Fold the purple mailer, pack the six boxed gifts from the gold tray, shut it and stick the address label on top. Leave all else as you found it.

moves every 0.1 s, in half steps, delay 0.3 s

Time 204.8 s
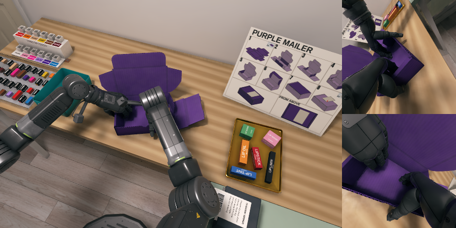C556 R487682359499597475504525597096t515490624i521602625m504599624r487600622l472600604e517637276 L453683368500597523400499503025t515473624i521432625m504433625r487433621l473432610e374651309

hold
L500500498502500500500i500502499
hold
Li500503499
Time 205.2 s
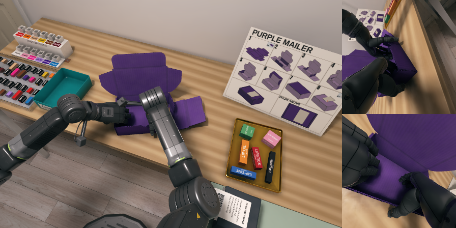C556 R487682359499597476504524597088t515497625i521601625m504598625r487594622l472595607e518637275 L452682361496591542400500492022t515471624i521433626m504434625r487435621l473433610e370657299

Lt500498500i500501500m500501500l500502500
Lt500494500i499500500m500505500r500504500l500506500
Li499500500
Lt500494500i500501500m500499500r500504500l500506500
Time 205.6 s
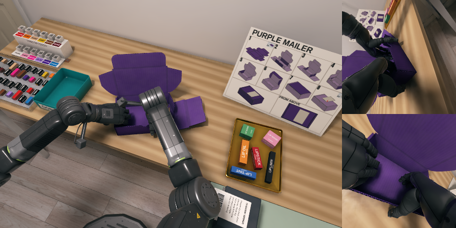C556 R487682359499597476504524597088t515497625i521601625m503598625r487594622l472595607e518637275 L452682361497590543400500492024t515472625i521433625m504434625r487434621l473431610e369657298

Lt500494500i501500500r500504500l500506500
Lt500497499i501501500m500502499l500501500
Lt501485494i500508498m500507498r500502499
Lt503473488i499516496m501511497r501504498
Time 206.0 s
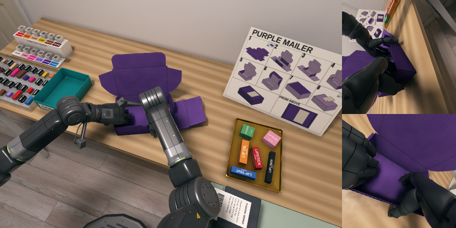C556 R487682359499597476504524597088t515497625i521601625m503598625r487594622l472595607e518637275 L452682361497590542400500492018t515467625i521432625m504435626r487438621l472438610e369657298

Lt504467483i499518494m501511496r501505498
Lt504470485i499514495
Lt504471485m500507497r500504499l500501500
L508494500t504473487
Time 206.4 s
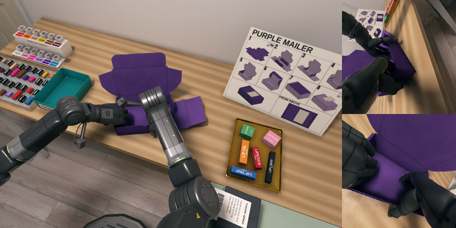C556 R487682359499597476504524597088t515497625i521601625m503598625r487594622l472595607e518637275 L452683361496591542400499492008t515462623i521439624m504439625r488440621l473438610e369657298

Lm500507497r500504499
Lr501505499
hold
Lr501505498
R502518489 L508494498
R499518488 L507494496r500505498 B502500500
R499518484 L505494493 B504500500
R498518480 L504494489 B506500500
